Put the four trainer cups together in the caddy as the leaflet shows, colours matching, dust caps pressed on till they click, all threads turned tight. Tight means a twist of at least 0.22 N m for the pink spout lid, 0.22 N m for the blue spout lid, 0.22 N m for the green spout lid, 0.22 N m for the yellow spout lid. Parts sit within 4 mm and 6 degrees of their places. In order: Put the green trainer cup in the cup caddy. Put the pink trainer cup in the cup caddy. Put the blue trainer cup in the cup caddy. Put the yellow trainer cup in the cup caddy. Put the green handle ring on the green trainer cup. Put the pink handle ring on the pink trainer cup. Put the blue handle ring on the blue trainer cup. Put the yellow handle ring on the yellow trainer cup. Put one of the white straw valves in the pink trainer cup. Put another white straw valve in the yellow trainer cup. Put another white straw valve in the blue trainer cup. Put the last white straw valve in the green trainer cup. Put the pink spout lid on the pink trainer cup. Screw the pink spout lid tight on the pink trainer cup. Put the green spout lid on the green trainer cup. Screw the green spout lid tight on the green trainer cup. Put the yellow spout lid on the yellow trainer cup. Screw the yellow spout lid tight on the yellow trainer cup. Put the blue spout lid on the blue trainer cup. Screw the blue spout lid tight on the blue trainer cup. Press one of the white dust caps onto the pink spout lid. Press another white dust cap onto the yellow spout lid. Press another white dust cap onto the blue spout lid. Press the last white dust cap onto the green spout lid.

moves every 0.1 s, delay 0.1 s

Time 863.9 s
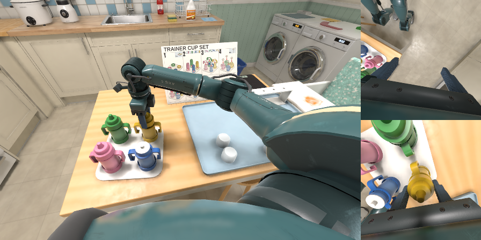C544 R466609360500600499528501596059e538566343 L394545236499600500415500447110e390516166 E468545

R500504501501560500500
R500504501501560499500
R500504501501560499500
R500504501501560499500e499505498
R500504501501560500500e500503499
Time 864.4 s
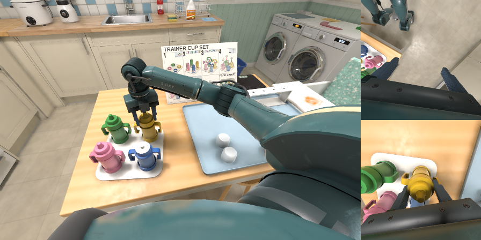C544 R466609360500600500598500520059e538569341 L394545236500600500415500447110e390516166 E468545

R500504501500560500500e500503499
R501504501500561500500e501501500
R500504500500560499500e500502499
R500504500500560499500
R500504500500556500500
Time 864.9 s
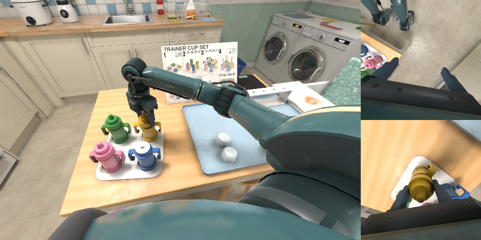C545 R466609360500600500563500423059e537570341 L394545236499600500415500447110e390516166 E468545

R500503500500536500500
R500502500
R500501500
R500501500500501500500
hold
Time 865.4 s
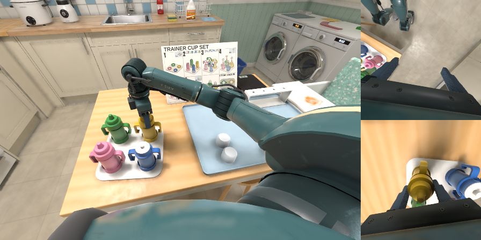C545 R466609359500600500536500407059e537572340 L394545236500600500415500447110e390516166 E468545

hold
R500501500499500500510
hold
hold
hold
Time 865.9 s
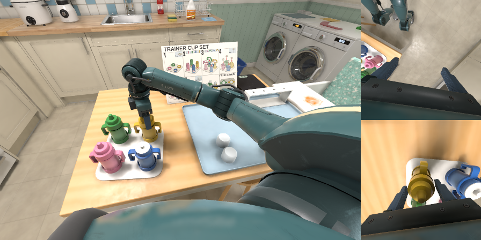C545 R466609359500600500536500407069e537572340 L394545236500600500415500447110e390516166 E468545

R500500500500498500500
R500499500500485500500
R500498500500469500500
R500499500500457500500
R500499501500450500500
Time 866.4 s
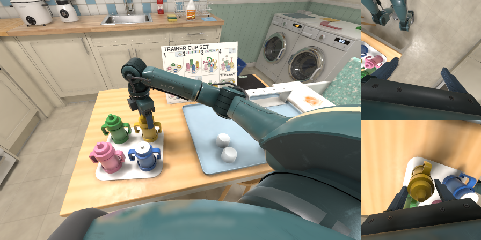C545 R466609359500600500563500422069e537571341 L394545236500600500415500447110e390516166 E468545

R500500501500447500500
R500500500500446500500
R500500500500445500500
R500500500500445501500
R501500500500445500500
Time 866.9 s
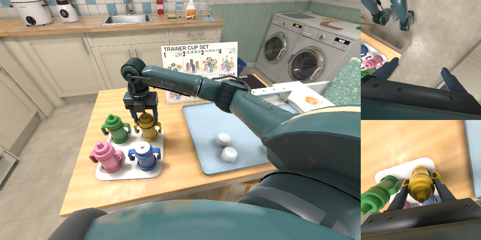C545 R466609360500600500600500510069e538566342 L394545236500600500415500447110e390516166 E468545

R501500500500446500500
R500500500499446500500
R500500500499446500500
R500500500500445500500
R500500500500445501500
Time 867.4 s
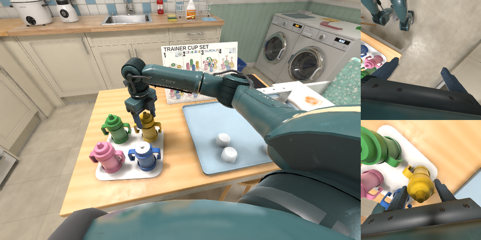C545 R466609360500600500535500594069e539561344 L394545236500600500415500447110e390516166 E468545

R500500500499446500500
R500500500500446500500
R500500500500445500500
R500500500499445500500
R500500500499447500500
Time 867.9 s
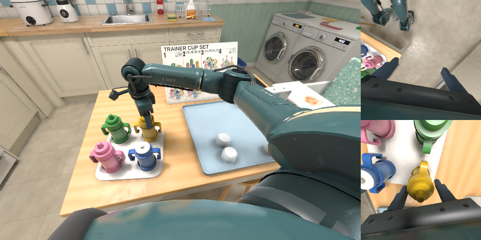C545 R466609359500600500440500580069e540558345 L394545236500600500415500447110e390516166 E468545

R500500500500450501500
R500500500500467501500
R500500500500487500500
R500500500
hold
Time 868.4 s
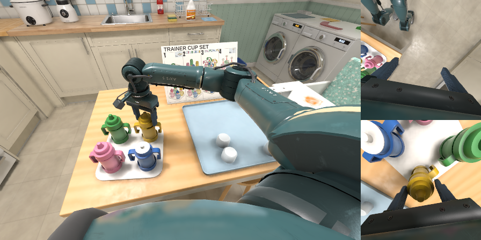C545 R466609359500600500409500542069e540557345 L394545236500600500415500447110e390516166 E468545

R500500500500501500460
R500500500500500500460
R500500500500500500460
R500500500500500500490
R500501500500503500490
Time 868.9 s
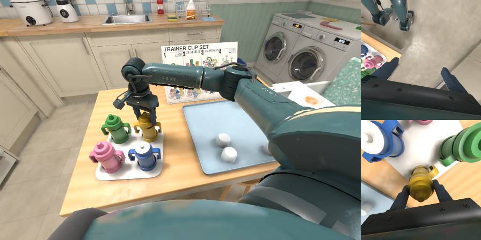C545 R466609359500600500410500543060e540557345 L394545236500600500415500447110e390516166 E468545

R500502500500516500490
R500504500500531500500
R500504500500543500500
R500504500500551500500
R500504500500554500500
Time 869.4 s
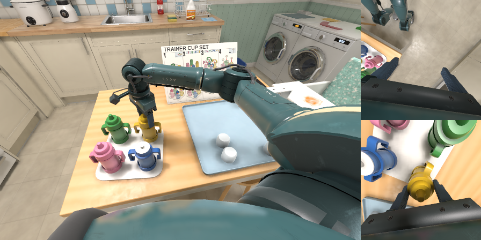C544 R466609360500600500440500580060e540558345 L394545236499600500415500447110e390516166 E468545

R500504500500556500500
R500504500500555500500e498512497
R499504501500555500500e498511497
R499504501500556500500
R499504501501556500500
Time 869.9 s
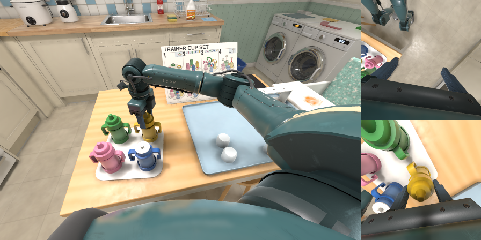C544 R466609360500600500537500593060e539562344 L394545236499600500415500447110e390516166 E468545

R500504501501555500500
R500504501500555500500
R500504501500556500500
R500504501501555499500
R500504501501555499500
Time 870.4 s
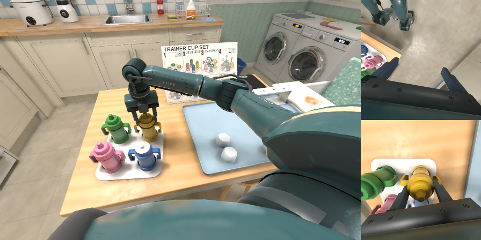C544 R466609359500600500598500519060e539565343 L394545236500600500415500447110e390516166 E468545

R500504501500555500500
R500504501500555500500
R500504501500555499500
R500504501500555499500e495512495
R500504501500552500500
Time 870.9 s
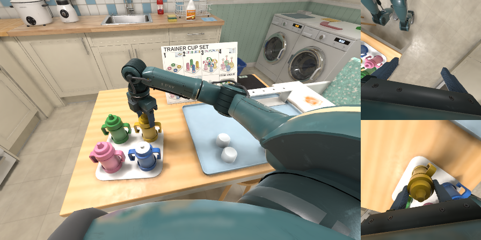C545 R466609360500600500561500421060e537570341 L394545236499600500415500447110e390516166 E468545

R500503500501533500500
R500502500500513500500
R500501500
hold
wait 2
R500501500500500500510
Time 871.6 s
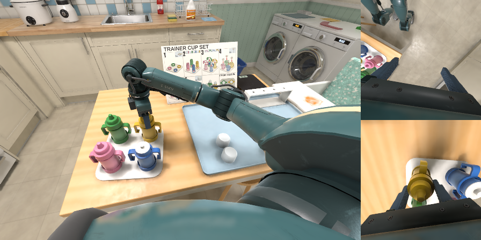C545 R466609359500600500535500406060e537572340 L394545236500600500415500447110e390516166 E468545

R500501500500500500509
hold
hold
R500498500500497500500
R500490501500483500500
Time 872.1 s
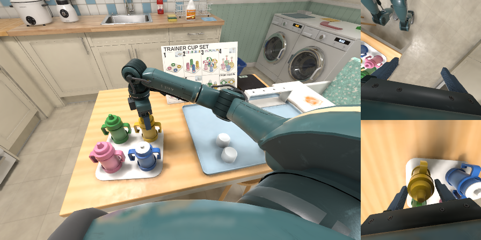C545 R466610359500600500535500406069e537572340 L394545236500600500415500447110e390516166 E468545

R500483501500467500500e502480508
R500487500500455500500e504479508
R500495500500447500500
R500500500500444500500
R500500500500442500500
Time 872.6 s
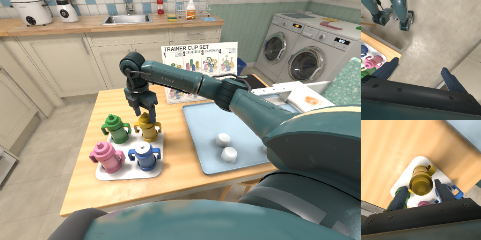C545 R466605359500600500589500454069e538565343 L394545236500600500415500447110e390516166 E468545

R501500500500443500500
R500500500499442500500
R500500500499442500500
R500500500500442500500
R501500500500443500500
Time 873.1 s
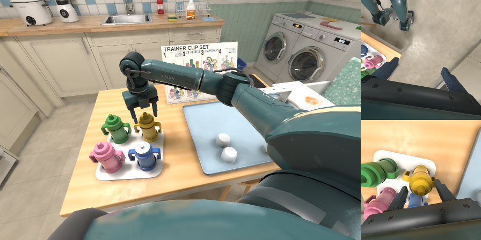C545 R466605360500600500577500563069e539560344 L394545236500600500415500447110e390516166 E468545

R500500500500442500500
R500500500499442501500
R500501500499442500500
R500500500500442500500
R500500500500443500500
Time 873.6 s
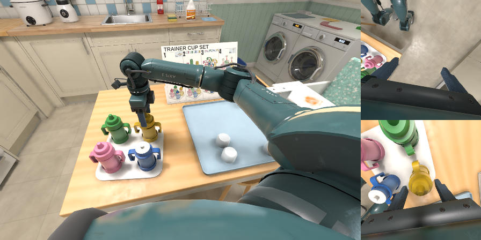C545 R466605359500600500492500600069e540558345 L394545236500600500415500447110e390516166 E468545

R500500500499442501500
R500500500499446501500
R500500500500466500500
hold
R500500500500498500500
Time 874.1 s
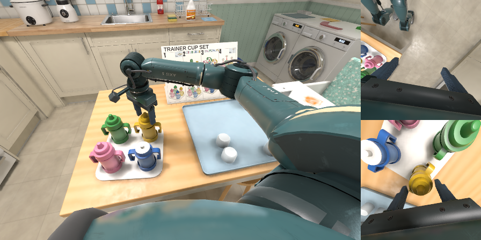C545 R466605359500600500421500561069e540556345 L394545236500600500415500447110e390516166 E468545

hold
hold
R500500500500500500460
R500500500500500500460
R500500500500500500460
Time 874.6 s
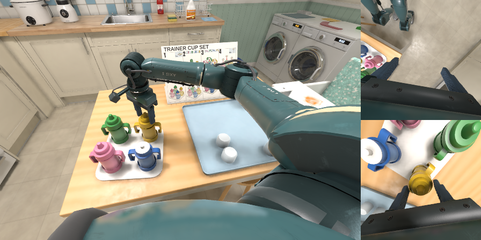C545 R466605359500600500421500561054e540556345 L394545236500600500415500447110e390516166 E468545

R500500500500501500460
R500500500500500500460
R500500500500500500490
R500500500500503500490
R500502500500517500490
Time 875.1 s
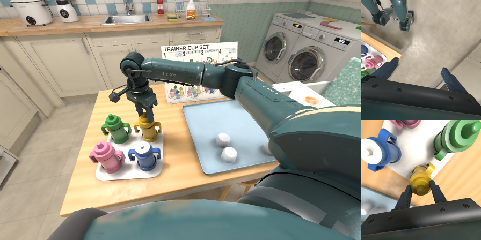C545 R466605359500600500421500562045e540556345 L394545236500600500415500447110e390516166 E468545

R500504500500532500500
R500504500500545499500
R500504500500554499500
R500504500500558500500
R500504500501558500500
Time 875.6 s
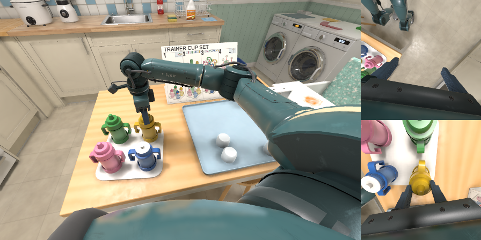C545 R466605359500600500482500598045e540557345 L394545236500600500415500447110e390516166 E468545

R500504501501558500500
R500504501500558499500
R500504501500558499500
R500505501501559500500
R500508500501558500500e499512497
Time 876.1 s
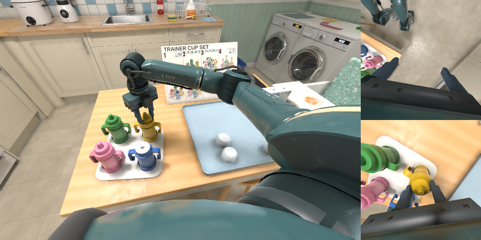C544 R466605360500600500577500564045e539560345 L394545236500600500415500447110e390516166 E468545

R500511501500559499500e497514496
R500514501500558499500
R500517501500559500500
R500518501500558500500
R500518501499558500500
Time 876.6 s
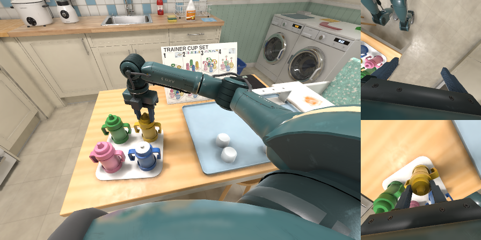C544 R466606360500600501593500463045e538564344 L394545236499600500415500447110e390516167 E468545

R500518501499558500500
R500517501500555500500
R500517501500537500500
hold
hold
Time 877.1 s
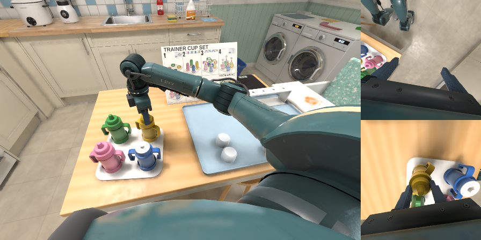C544 R466606360499600500537500407045e537568342 L394545236499600500415500447110e390516167 E468545

hold
R500509501
R500502501500500499500
R500501501500487499500
R501501501500472500500
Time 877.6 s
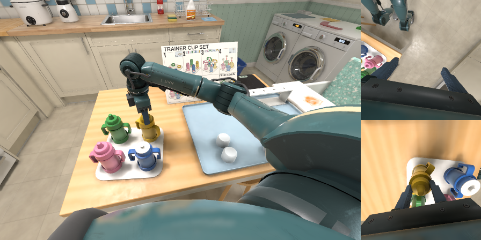C545 R466605359500600500538500408045e537567342 L394545236500600500415500447110e390516166 E468545

R500501500500464501500
R500501500500465500500
R499500500500478500500
R500500500500492500500
hold
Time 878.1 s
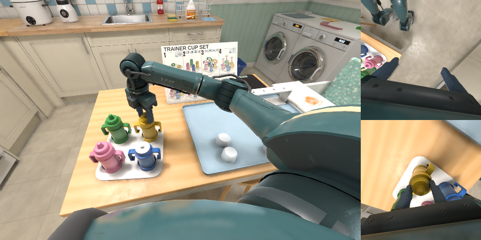C545 R466605360500600500578500438045e538565343 L394545236500600500415500447110e390516166 E468545

hold
R500500500500500500500
hold
hold
R500500500500500500517
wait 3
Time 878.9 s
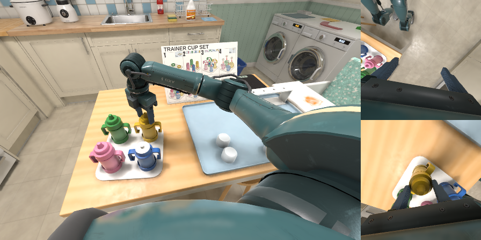C545 R466605359500600500578500438060e538565343 L394545236500600500415500447110e390516166 E468545

hold
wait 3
R500493500500500500515
R500485500e501486504
R502472500e504475507
R508463501e509465509
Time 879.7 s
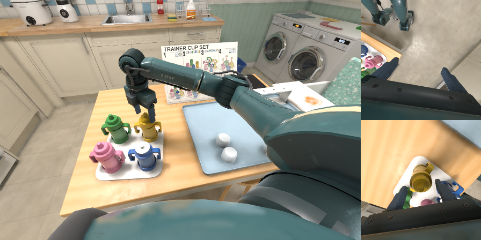C545 R467599359500600500579500438077e539560344 L394545236500600500415500447110e390516166 E468545

R524463502e524466508
R540471503499499500500e540470505
R554484504499497500500e551482500
R561494504499496500500e558493494
R563502504499496500500
